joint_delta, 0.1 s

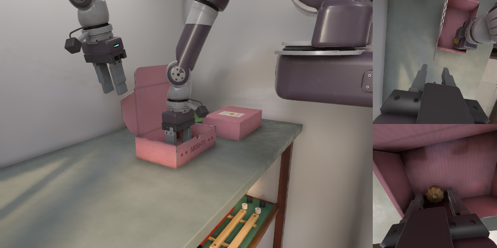R joints -37 61 20 74 0 24 37, 417 82 24, 0 0 -100, 0 -100 0, 62. L joints 10 37 21 77 19 50 -112, 523 212 216, 0 -26 -97, -100 -2 0, 39. Torso joints 840. Base. Camera -18 678 318, 54 -79 -28, -83 -56 -1

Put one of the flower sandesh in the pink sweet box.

R500499500501500500500501 B500500500
